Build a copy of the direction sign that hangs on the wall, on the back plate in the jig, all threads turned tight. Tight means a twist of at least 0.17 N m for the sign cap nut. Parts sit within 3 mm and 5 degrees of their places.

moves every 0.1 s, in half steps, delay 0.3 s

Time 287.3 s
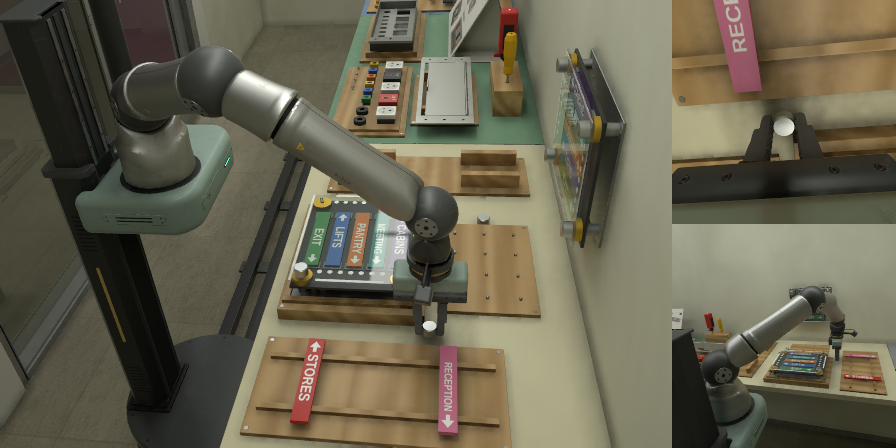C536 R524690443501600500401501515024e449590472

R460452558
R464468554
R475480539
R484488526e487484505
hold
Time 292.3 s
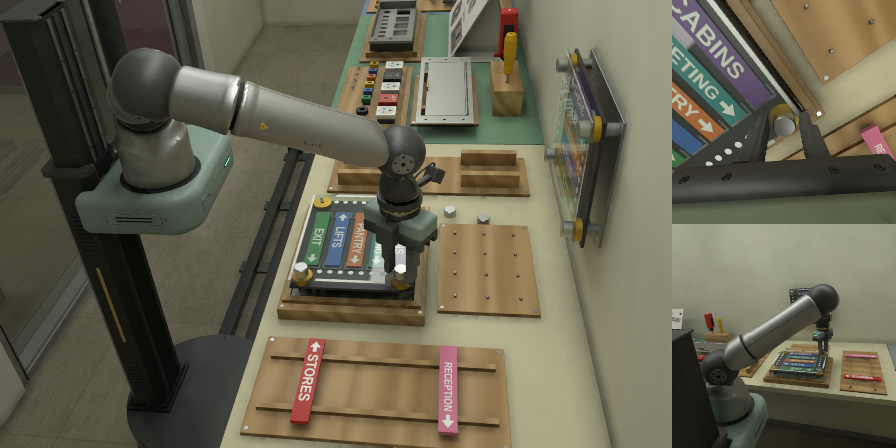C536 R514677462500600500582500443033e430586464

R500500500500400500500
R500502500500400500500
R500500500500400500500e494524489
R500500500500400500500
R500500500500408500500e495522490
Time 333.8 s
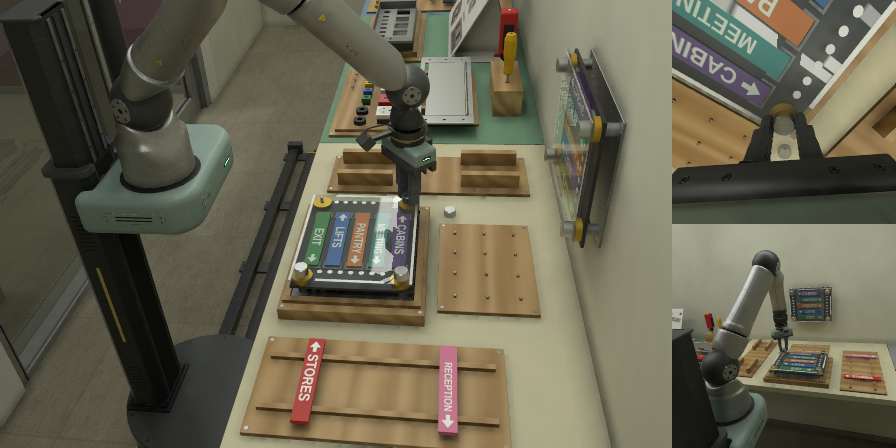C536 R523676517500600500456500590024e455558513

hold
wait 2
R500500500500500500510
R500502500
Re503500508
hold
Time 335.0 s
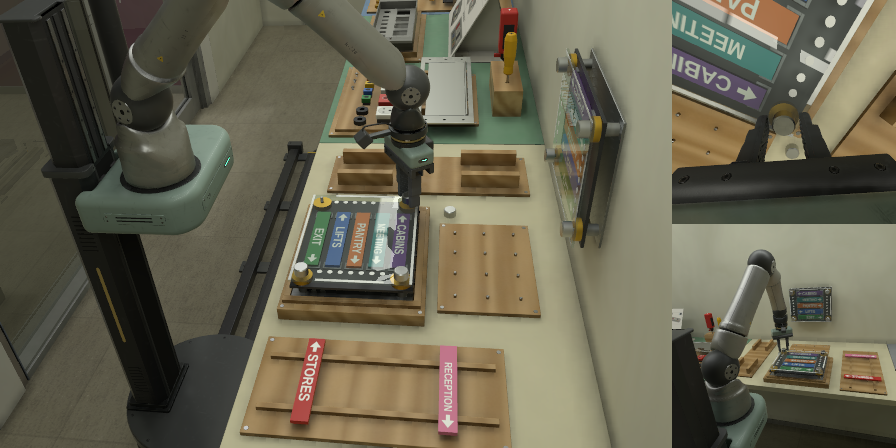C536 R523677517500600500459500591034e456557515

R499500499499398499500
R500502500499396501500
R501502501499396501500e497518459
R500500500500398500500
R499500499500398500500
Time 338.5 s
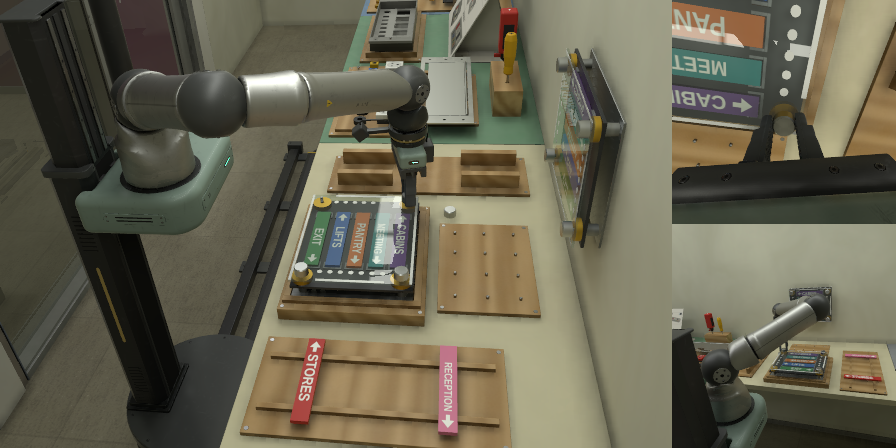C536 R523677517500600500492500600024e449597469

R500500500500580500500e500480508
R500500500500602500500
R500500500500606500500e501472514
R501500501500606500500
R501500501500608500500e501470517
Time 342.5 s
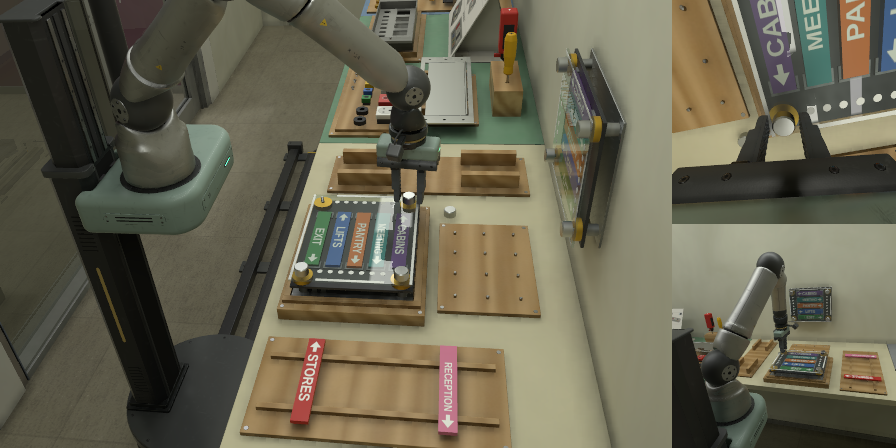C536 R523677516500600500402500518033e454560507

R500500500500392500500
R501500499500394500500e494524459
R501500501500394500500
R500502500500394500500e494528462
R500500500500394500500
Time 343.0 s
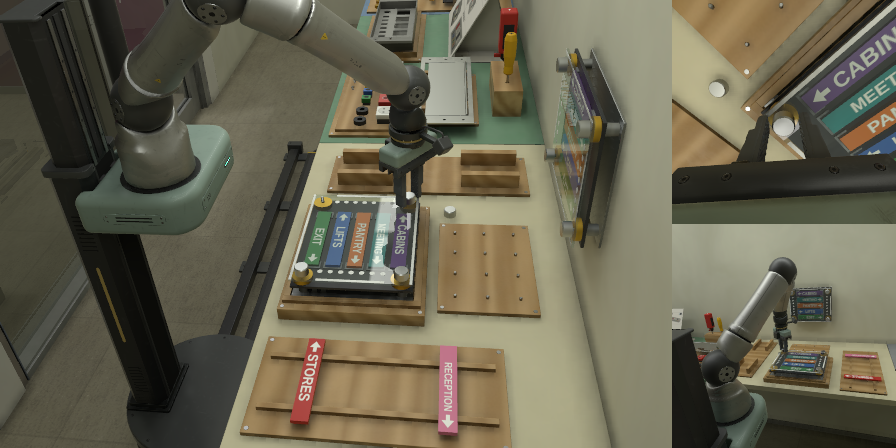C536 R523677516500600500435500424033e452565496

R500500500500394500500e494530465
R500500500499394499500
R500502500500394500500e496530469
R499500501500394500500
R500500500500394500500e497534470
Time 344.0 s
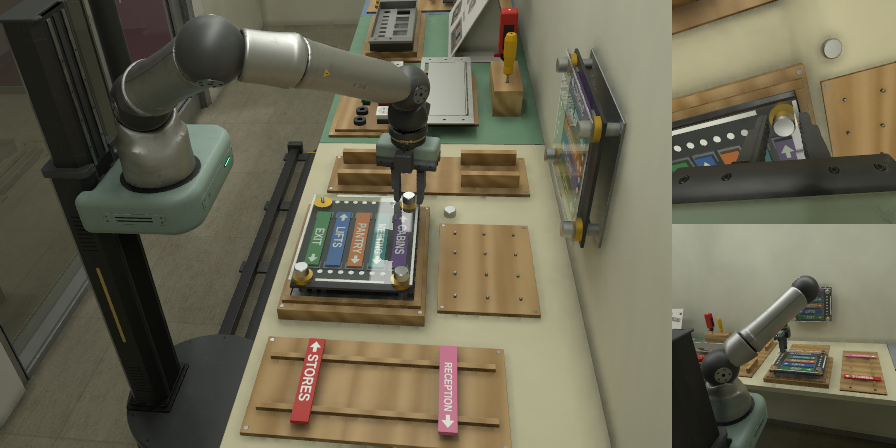C536 R523677516501600500598499478033e449581478

R500502500500392500500e499530483
R500500500499394499500e499530483
R500500500499394499500
R500500500500394500500e501528487
R500500500500396500500
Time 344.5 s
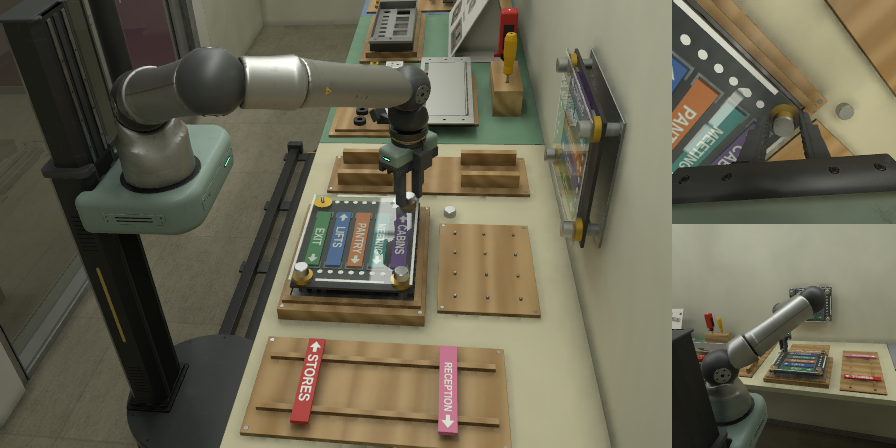C536 R523677516500600500569500573033e449590472

R500502500500430500500
R499500501500474500500e500510497
R500500500
R500500500500500500467
R500500500
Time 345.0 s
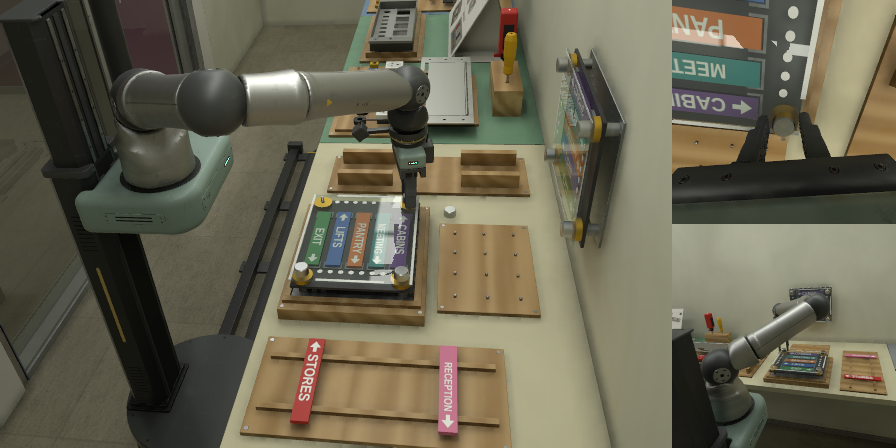C536 R523677517500600500493500600033e449597469

hold
hold
R500500500500504500500
R500500500500538500500
R500500500500580500500e500480508
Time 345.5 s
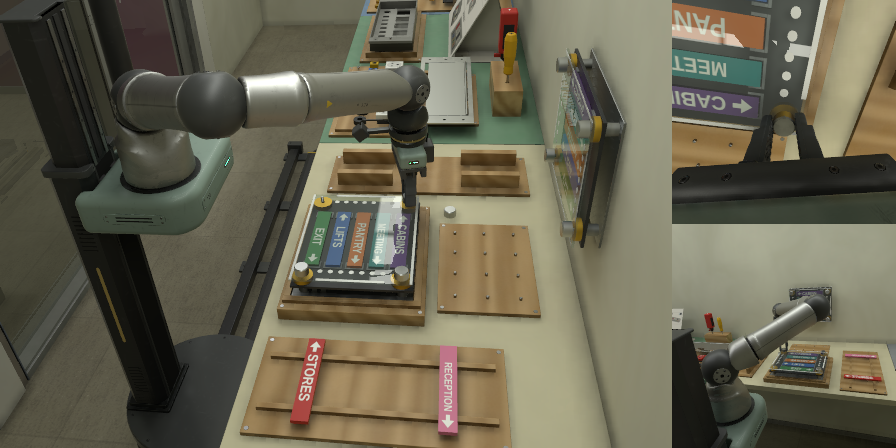C536 R523677517500600500492500600024e449597469

R500500500500602500500
R500500500500606500500e502474513
R500500500500606500500
R500500500500608500500e502472515
R500500500500608500500
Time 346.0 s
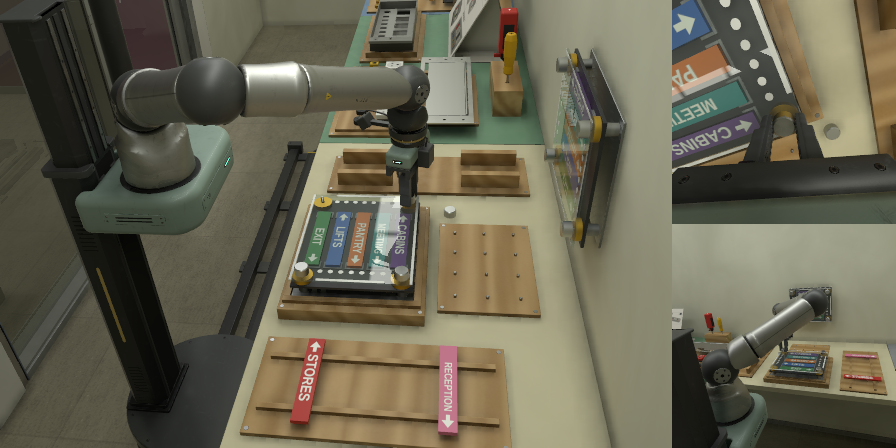C536 R523677517500600500552500586024e449593470

R500500500500606500500
R500500500500606500500e501472520
R500500500500606500500
R500500500500606500500
R500500500500608500500e503470524
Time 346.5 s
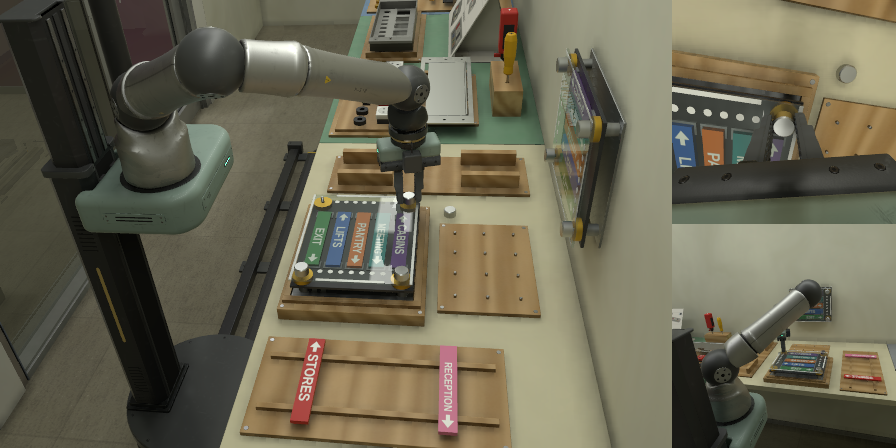C536 R523677517500600500600500510024e449585475

R500500500501608499500
R500500500501606499500
R500500500500606500500e506470529
R500500500500608500500
R500500500501608501500
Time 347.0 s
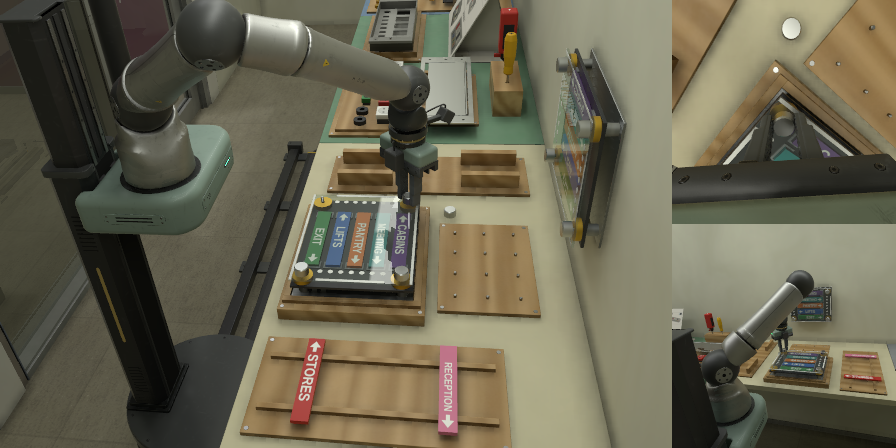C536 R523677517501600500551500414024e450576482

R500500500501606501500e504476534
R500500500500606500500
R500500500500606500500e506476535
R500500500500606500500
R500500500500606500500e506478535
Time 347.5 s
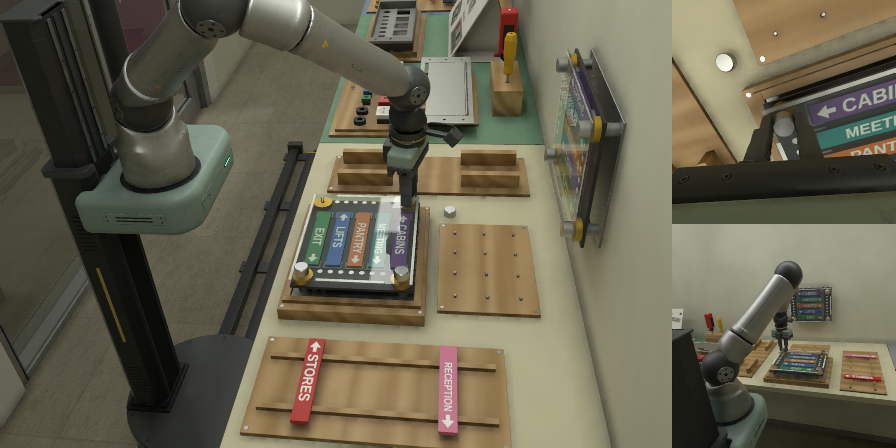C536 R523677516500600500461500408024e452568492

R500500500500606500500
R500500500500606500500
R500500500500606500500e505484537
R500498500500604500500
R500498500500570500500
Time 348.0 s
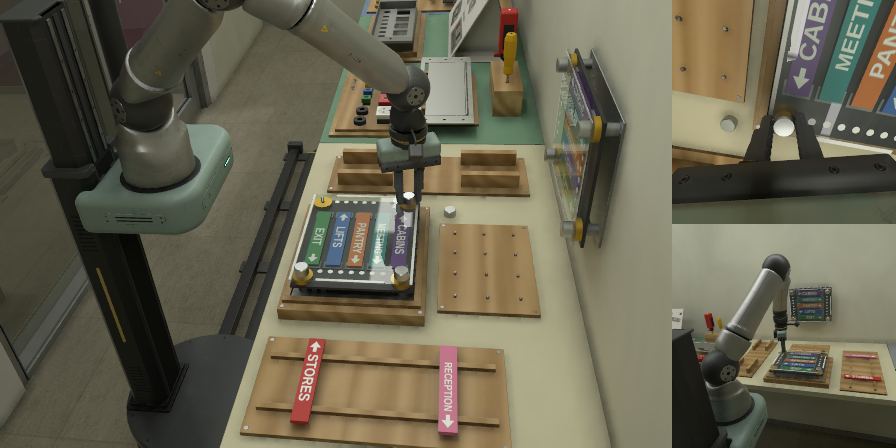C536 R523677516500600500400500497024e453562502

R500498500500526500500
hold
hold
R500498500500500500500
R500498500500500500510
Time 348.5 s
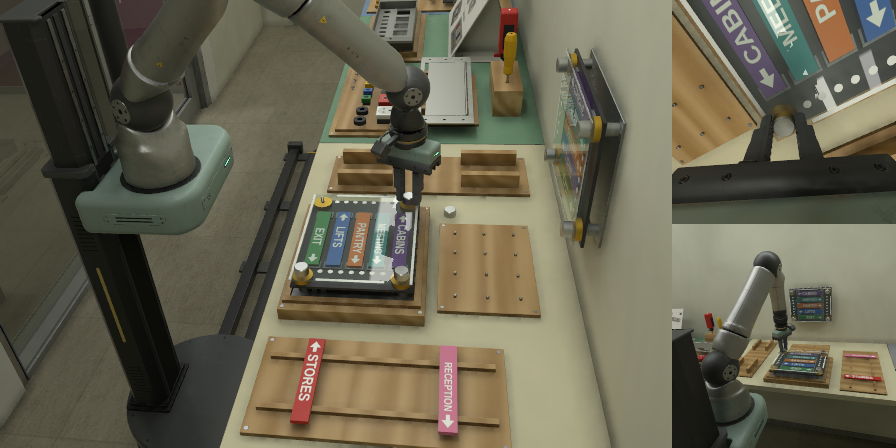C536 R523677516500600500417500556024e455559510

R500498500500500500509
R500500500500496500500
R500502500500462500500
R500502500500420500500e496512466
R500500500500400500500
R500500500500394500500e493518461
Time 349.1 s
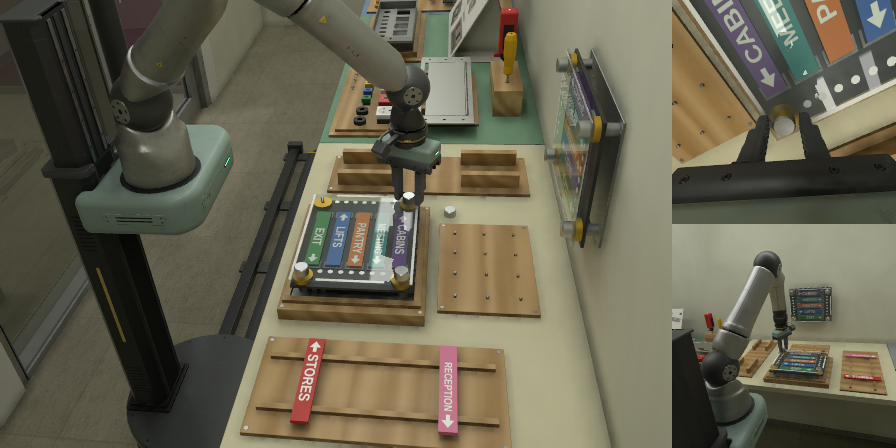C536 R523677517500600500414500551033e455559510

R500500500500392500500
R499500499500394500500e493522461
R500500500500394500500
R500502500500394500500e495526461
R500500500499394499500
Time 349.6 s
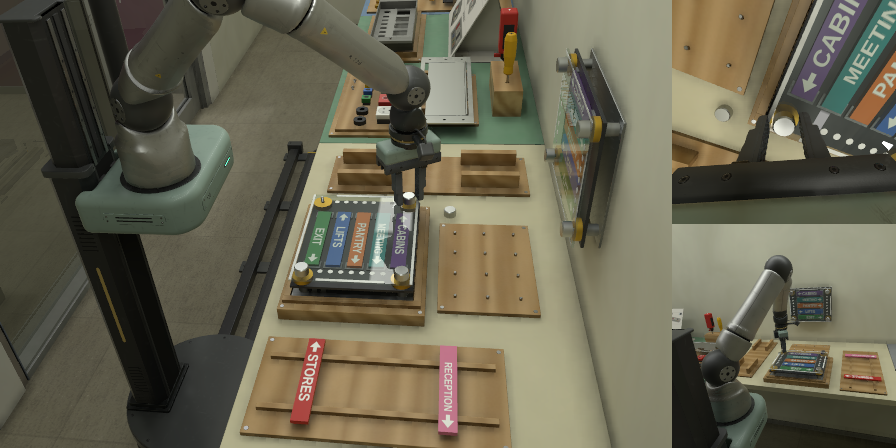C536 R523677516500600500410500457033e453563500

R500500500500394500500e494528462
R500500500500394500500
R501502499500392500500e495532463
R499500501499392499500
R500500500500394500500e496532469
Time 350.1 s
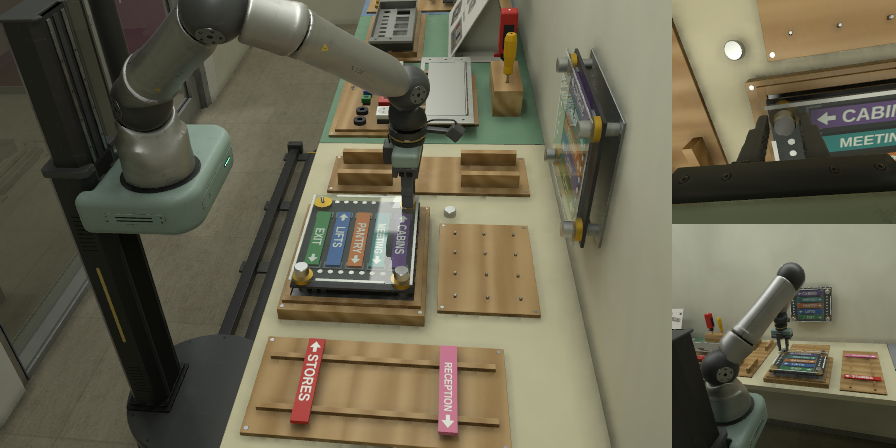C536 R523677517500600500490500400033e451570489

R500500500499394501500
R500502500500394500500e497534473
R499500501500394500500
R500500500499394499500e499534475
R501500501499394499500
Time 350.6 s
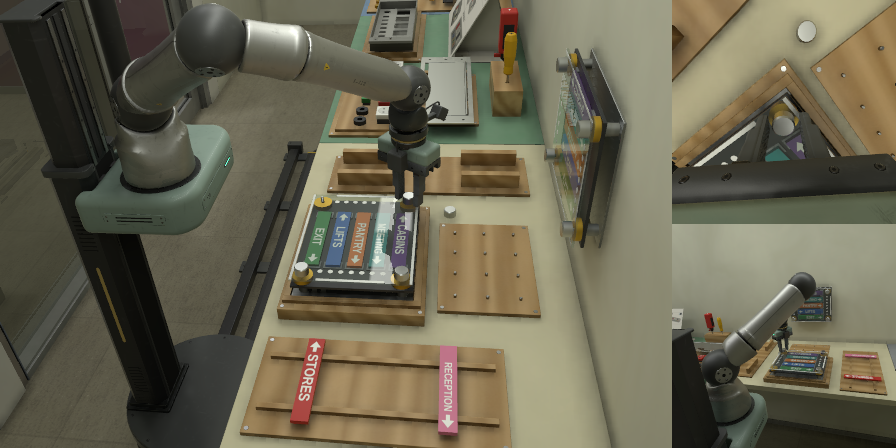C536 R523677516500600500581500441033e450578480

R500502500500394500500e498532479
R500500500500392500500
R501500499500392500500e498532482
R500500500500394500500
R500502500500394500500e499530486
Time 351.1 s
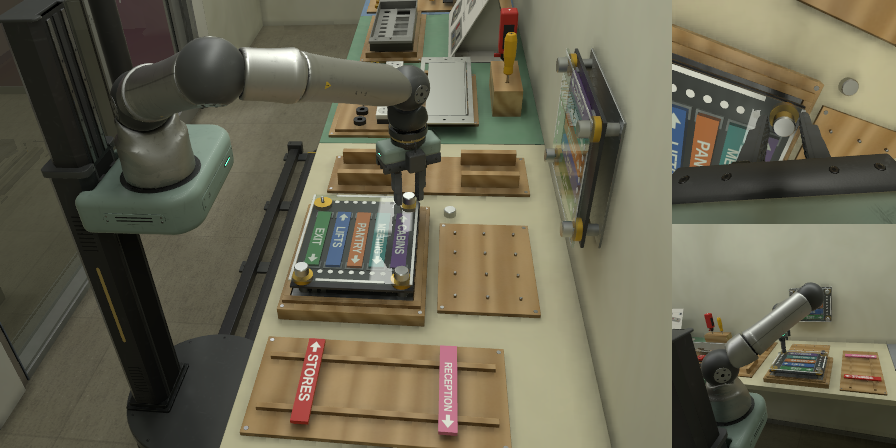C536 R523677517500600500592500539033e449587474

R500500500499394499500
R500500500499396499500e501530487
R500500500500430500500
R500502500500474500500
hold
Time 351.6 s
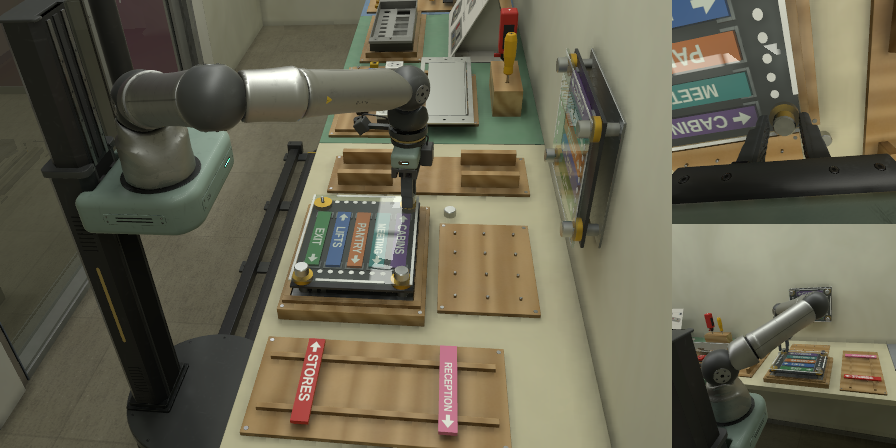C536 R523677516501600500514500599033e449595470

R500500500500500500467
hold
hold
hold
R500500500500504500500
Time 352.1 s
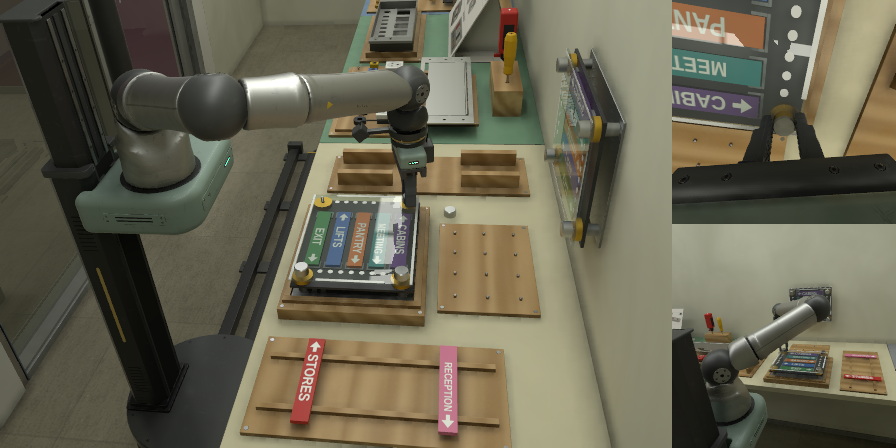C536 R523677516501600500492500600024e449598468

R500500500500538500500
R500500500500580500500
R500500500501602501500e501476511
R500500500501606501500
R500500500500606500500e499474513
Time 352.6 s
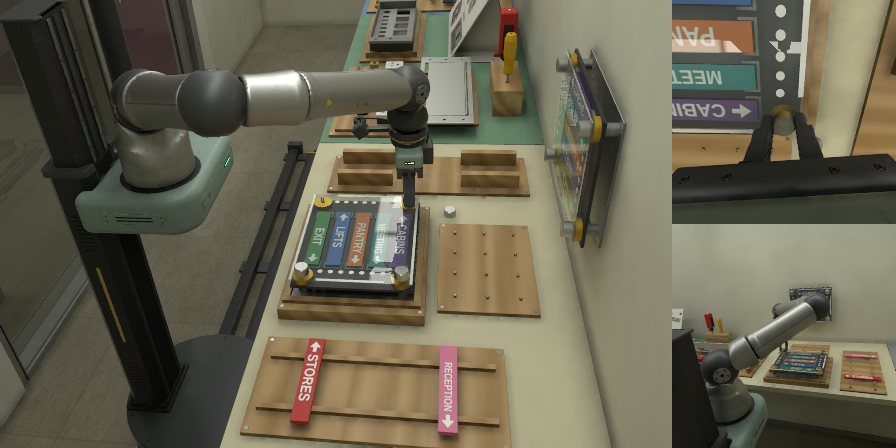C536 R523677516501600500505500600024e449597469

R500500500500606500500
R500500500500608500500e502472515
R500500500500608500500
R500500500500606500500e501468520
R500500500500606500500
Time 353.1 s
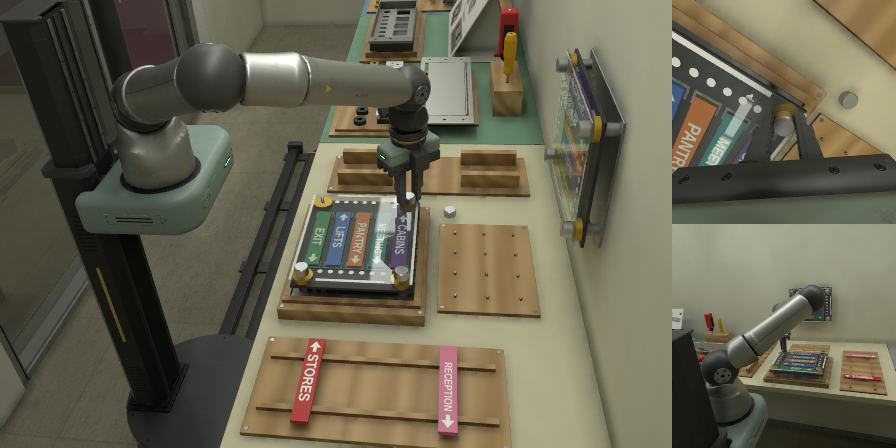C536 R523677516500600500592500540024e449589473

R500500500500606500500e503470524
R500500500500608500500
R500500500500608500500e503468527
R500500500500606500500
R500498500500606500500e506470529
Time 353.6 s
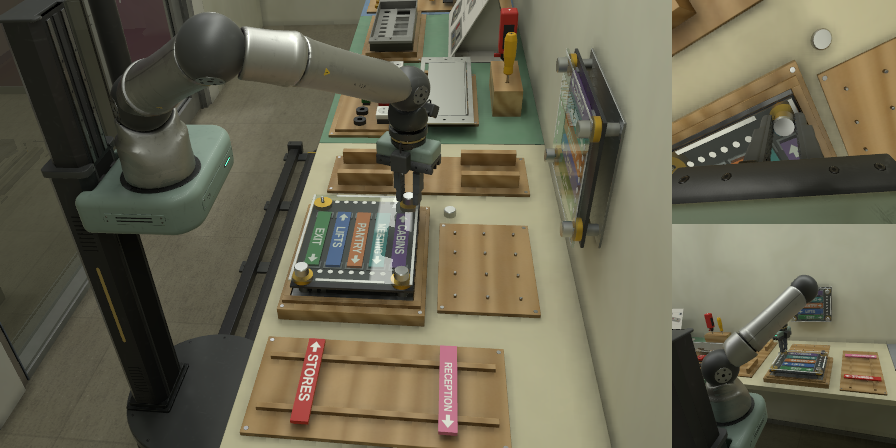C536 R523677516500600500581500442024e450581479

R500498500500606500500
R500498500500606500500
R500498500500608500500e504474534
R500498500500608500500
R500498500500606500500
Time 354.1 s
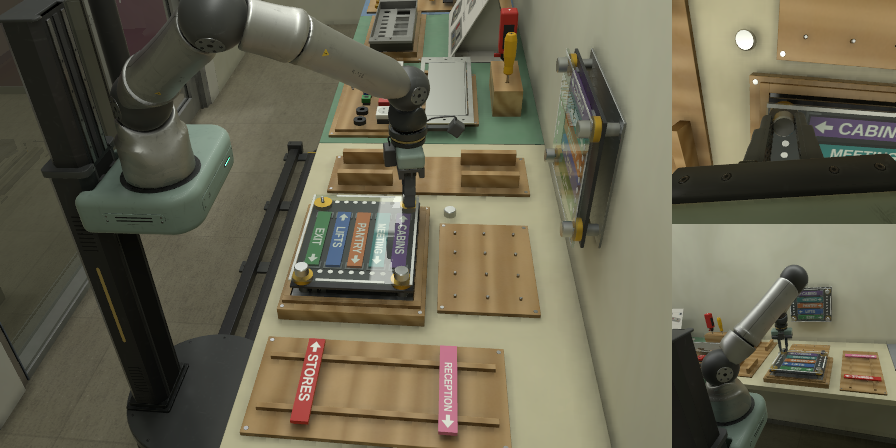C536 R523677516500600500491500400024e451572487

R500498500500606500500e506476535
R500498500500606500500
R500498500500606500500
R500498500500606500500e505482537
R500498500500606500500
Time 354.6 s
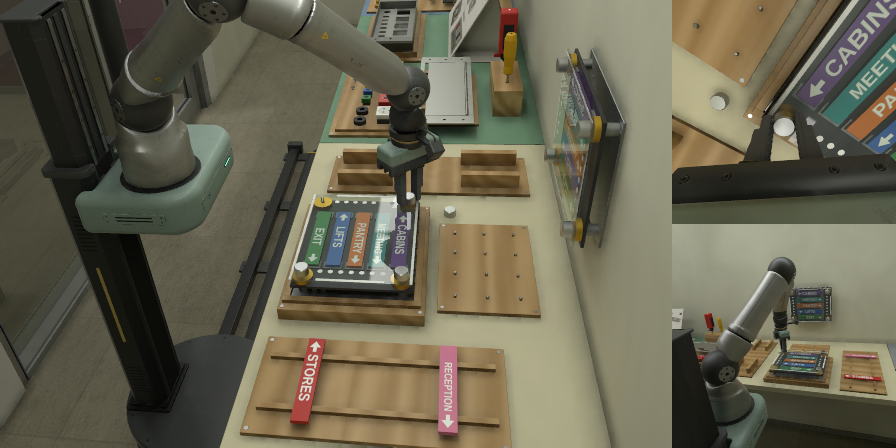C536 R523677517500600500410500457024e453565497

R500498500500604500500
R500498500500570500500
R500498500500526500500
hold
hold
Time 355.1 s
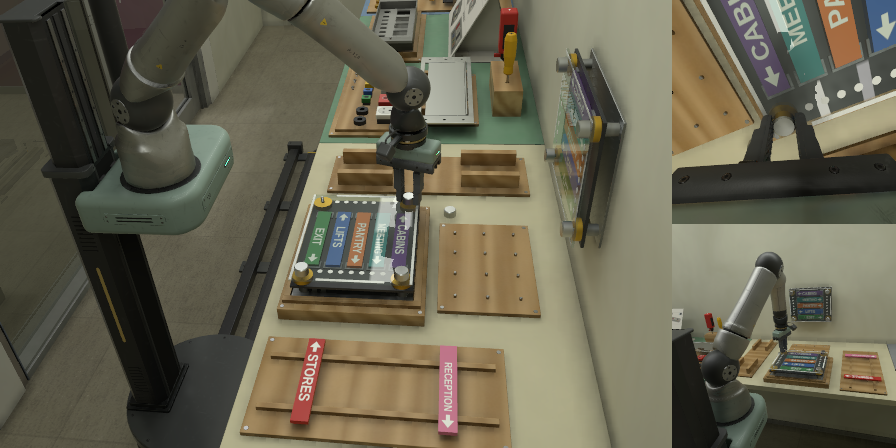C536 R523677517500600500414500551024e455560508

hold
hold
R499496499e497500492
hold
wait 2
R499496499500500500510
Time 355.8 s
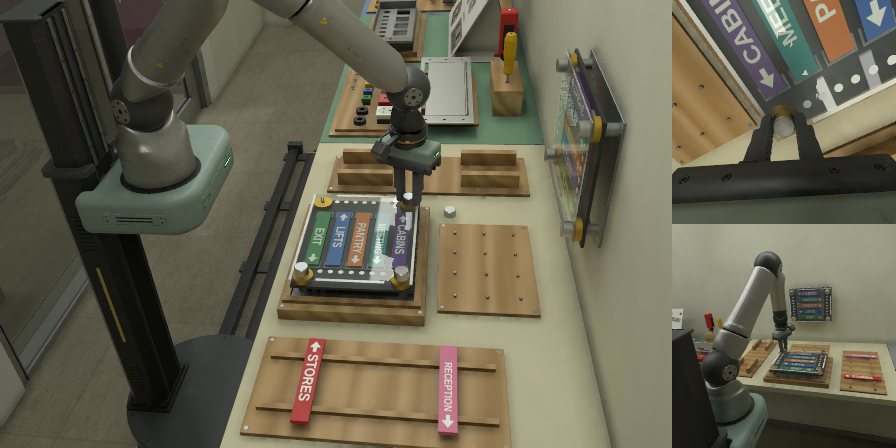C536 R523677517500600500417500556024e455559509

hold
R500498500
hold
R500502500500482500500
R500500500500440500500
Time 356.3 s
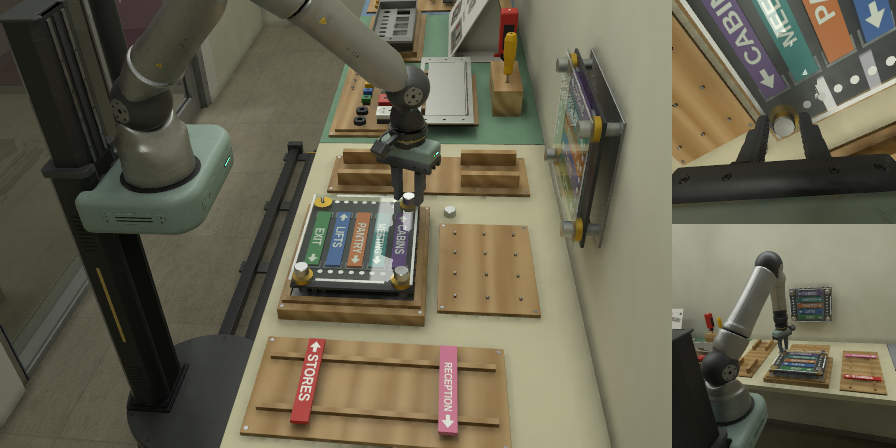C536 R523677516500600500417500556034e454559508

R500500500500406500500e493514466
R500500500500396500500
R499502499500394500500e493520461
R500500500500394500500
R500500500500394500500e494522459
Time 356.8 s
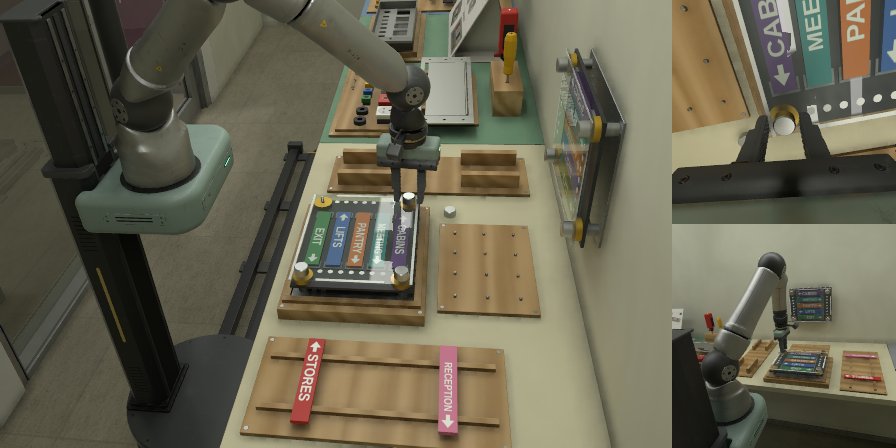C536 R523677516500600500402500517034e454561504

R501500501500394500500
R500502500500394500500e494526462
R500500500500394500500
R499500499500394500500e493528464
R500500500499394499500
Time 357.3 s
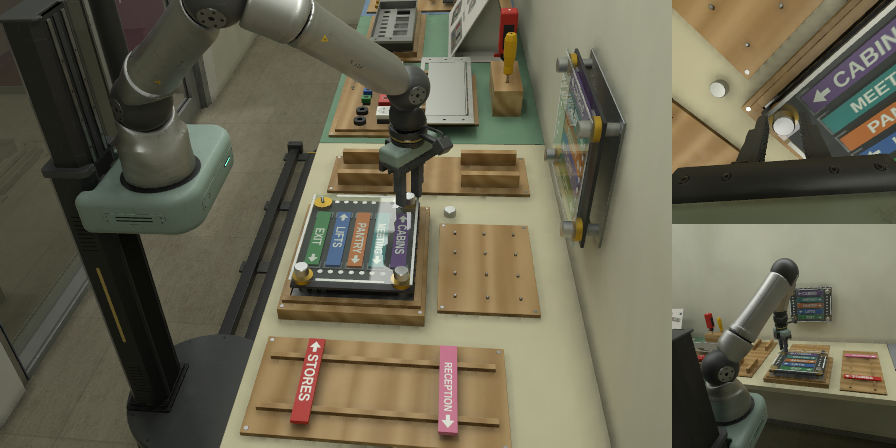C536 R523677516500600500434500425034e452566494

R500502500500392500500e496532466
R500500500499392501500
R500500500500394500500e496534469
R500500503500394500500
R500502500499394499500e496534472
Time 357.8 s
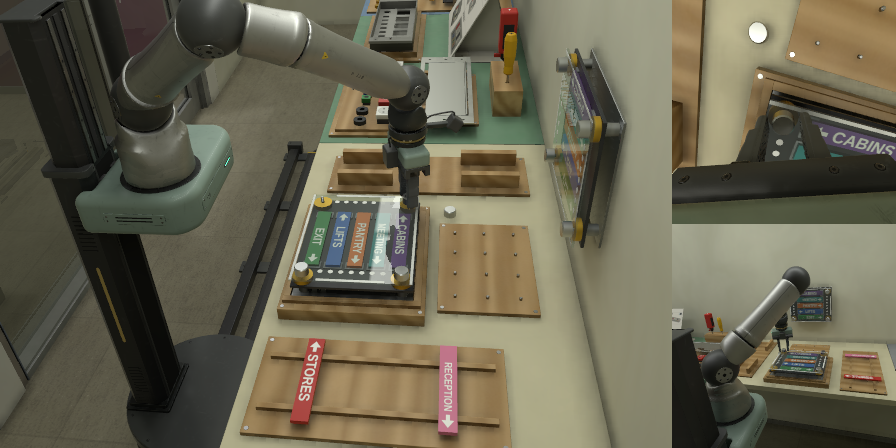C536 R523677516500600500532500405034e450574484

R500500500499394499500
R499500499500394500500
R500500500500394500500e499534477
R501500501500394500500
R500500500500394500500e501534482
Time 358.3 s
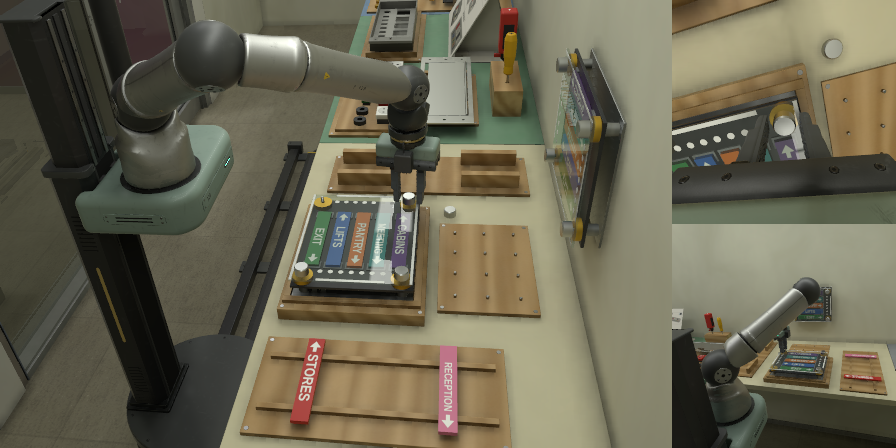C536 R523677516500600500598500478034e449583476

R500500500500392500500
R500502500500392500500e499528486
R500502500499394499500
R500500500499394499500e498528487
R500500500500410500500
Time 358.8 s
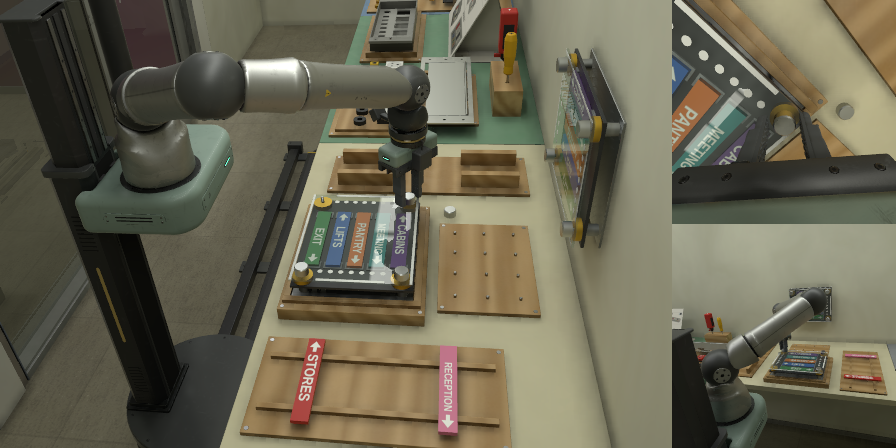C536 R523677516500600500569500573034e449592471

R500500500500452500500
hold
R500500500
R500500500500502500466
R500500500
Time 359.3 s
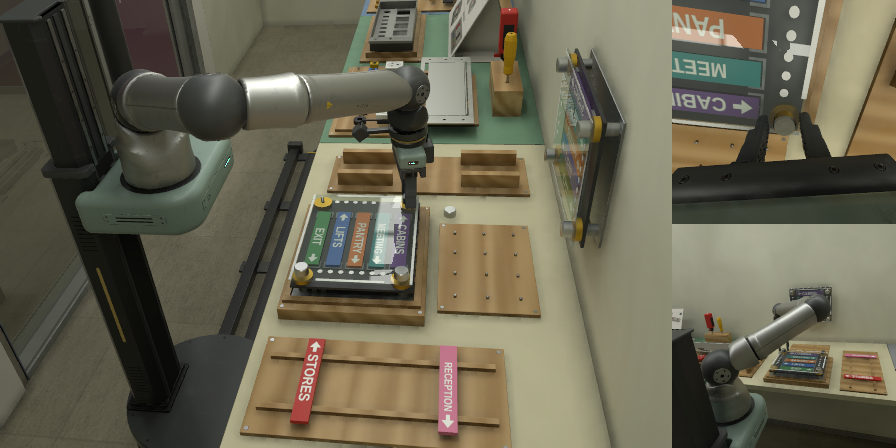C536 R523677516500600500493500600034e448598468

hold
hold
R500500500500516500500
R500500500500558500500e502490504
R500500500501594501500
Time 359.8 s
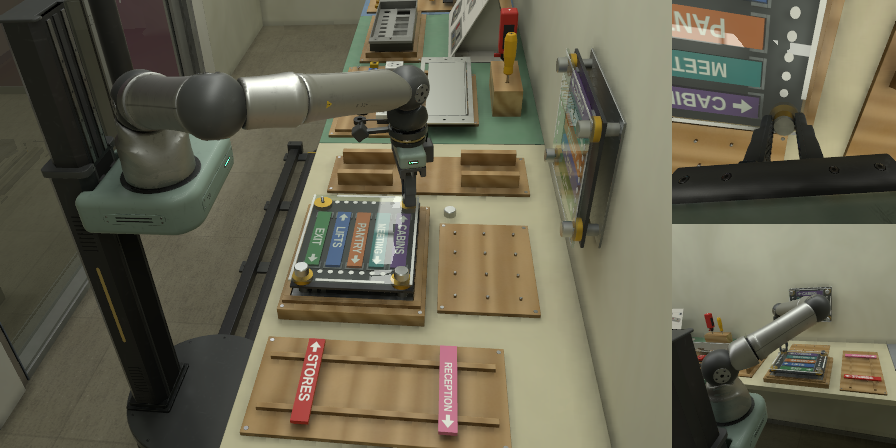C536 R523677516501600500493500600024e448598468

R500500500501606501500e501474511
R500500500500606500500
R500500500500606500500e501472514
R500500500500608500500
R499500499500608500500e499472516
